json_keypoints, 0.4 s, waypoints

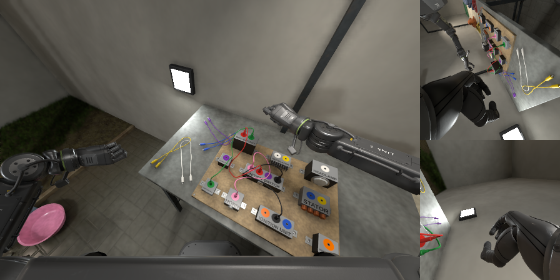R 560 -233 257, 79 7 -61, 37 74 56, 7, tips 14 25 91, 15 54 91, 5 37 62, -8 34 56, -18 32 50. L 420 318 218, 85 -16 -50, 18 98 0, 7, tips 14 -26 91, 15 -53 92, 5 -36 62, -8 -34 55, -18 -33 50. Base. Head 0 50. Camera 129 -1 622, 64 0 -77, 0 -100 0
{"right": {"points": [465.5, -241.4, 330.3, 555.2, -243.2, 249.5, 565.3, -222.8, 264.9], "thumb": [14.1, 25.1, 90.6], "index": [14.7, 53.7, 91.3], "middle": [5.4, 36.8, 62.5], "ring": [-8.1, 33.5, 55.7], "little": [-17.7, 32.3, 50.2]}, "left": {"points": [318.2, 337.2, 278.3, 422.7, 331.0, 218.2, 417.8, 304.9, 218.4], "thumb": [14.3, -25.7, 90.7], "index": [14.8, -53.4, 91.7], "middle": [5.4, -36.3, 62.3], "ring": [-8.2, -34.0, 55.4], "little": [-18.2, -32.9, 50.1]}, "base": [0.0, 0.0, 0.000], "head": [0.001, 0.873]}

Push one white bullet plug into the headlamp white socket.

{"right": {"points": [513.9, -82.5, 353.7, 535.4, -12.5, 257.7, 538.0, 7.2, 276.5], "thumb": [14.1, 25.6, 89.9], "index": [14.3, 53.7, 91.3], "middle": [4.5, 36.8, 62.1], "ring": [-9.0, 33.6, 55.2], "little": [-17.4, 32.3, 50.1]}, "left": {"points": [318.5, 338.2, 277.9, 423.0, 331.7, 217.8, 418.2, 305.9, 218.0], "thumb": [14.3, -25.2, 91.0], "index": [14.5, -52.9, 91.8], "middle": [5.5, -36.3, 61.6], "ring": [-8.2, -34.1, 55.5], "little": [-17.7, -32.9, 49.5]}, "head": [-0.002, 0.874]}
